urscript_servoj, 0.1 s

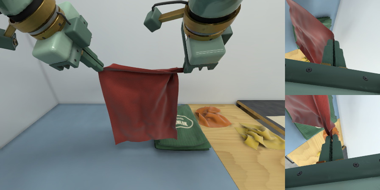R joints 155 28 -98 109 -123 116 -48, 480 -122 1246, 67 -19 -72, 73 0 68, 3. L joints 126 41 -64 115 126 -115 19, 481 122 1249, 66 -27 -70, 73 0 68, 2. Torso joints 255. Base. Head 0 29. Camera 193 1 1317, 88 0 -48, 0 -100 0
servoj([2.6972, 0.4878, -1.7090, 1.9074, -2.1465, 2.0333, -0.8442]) # right
rq_move(248) # right
servoj([2.1963, 0.7089, -1.1096, 2.0133, 2.2032, -2.0080, 0.3373]) # left
rq_move(251) # left
set_torso([0.255])
set_base([0.000, 0.000, 0.0000])
set_head([-0.0004, 0.4999])

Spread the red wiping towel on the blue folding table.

servoj([2.6968, 0.4908, -1.7108, 1.9090, -2.1481, 2.0321, -0.8458]) # right
rq_move(255) # right
servoj([2.1972, 0.7059, -1.1116, 2.0113, 2.2019, -2.0095, 0.3387]) # left
rq_move(255) # left
set_base([-0.003, 0.044, 0.0002])
set_head([-0.0017, 0.5017])
